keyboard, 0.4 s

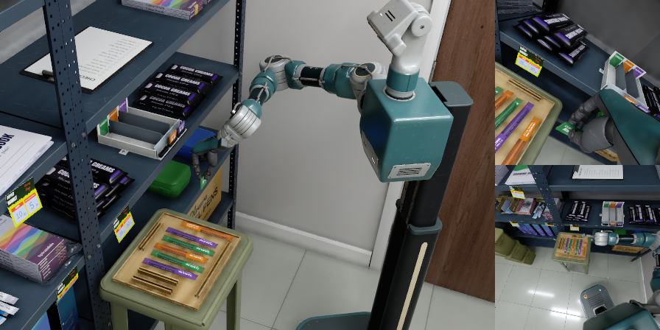R -74 1160 1455, -5 99 -12, -93 0 37, 1, tips 15 37 124, 24 52 126, 6 54 125, -10 41 59, -22 41 53. Base. Camera 1536, 3 61 79, 100 -5 0

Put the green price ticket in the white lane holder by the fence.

> a42 r16 w79 k3 j1 x1
